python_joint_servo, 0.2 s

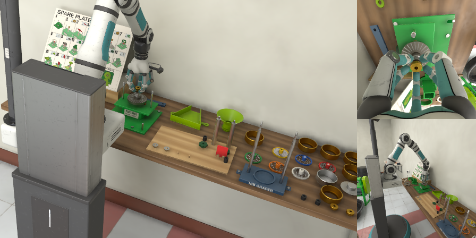R joints 0 23 114 0 44 -121, 539 4 143, -1 0 -100, -52 85 0, 33, tips 0 -25 146, 23 -8 146, 14 20 146, -15 20 147, -23 -8 147. Torso joints 703. Base. Camera -1106 -655 1119, 82 22 -53, 34 -93 13
arm.servo_j([-0.007, 0.395, 1.986, -0.003, 0.765, -2.112])
arm.gripper.move(0.033)
arm.move_thumb(0.000, -0.025, 0.146)
arm.move_index(0.023, -0.008, 0.146)
arm.move_middle(0.014, 0.020, 0.146)
arm.move_ring(-0.015, 0.020, 0.147)
arm.move_little(-0.023, -0.008, 0.147)
torso.move(0.703)
base.move(0.000, 0.000, 0.000)

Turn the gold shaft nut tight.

arm.servo_j([-0.009, 0.396, 1.985, -0.008, 0.764, -2.568])
arm.gripper.move(0.029)
arm.move_thumb(0.000, -0.022, 0.146)
arm.move_index(0.020, -0.007, 0.146)
arm.move_middle(0.012, 0.017, 0.146)
arm.move_ring(-0.012, 0.017, 0.146)
arm.move_little(-0.020, -0.007, 0.147)
